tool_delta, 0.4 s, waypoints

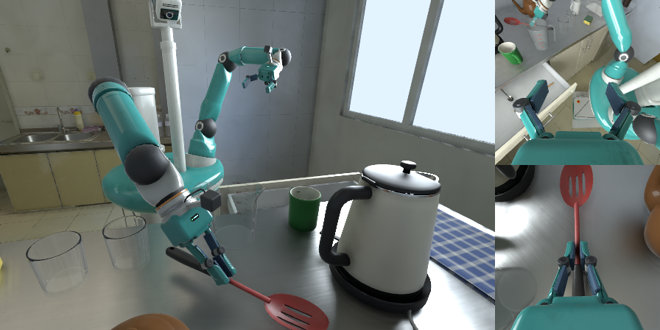R -40 330 331, 58 76 -29, -51 7 -86, 8. L 29 55 973, -52 51 -68, -83 -13 54, 96. Camera 525, 0 36 93, 100 -1 0

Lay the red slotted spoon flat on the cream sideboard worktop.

R492500509500500500492 L500500500
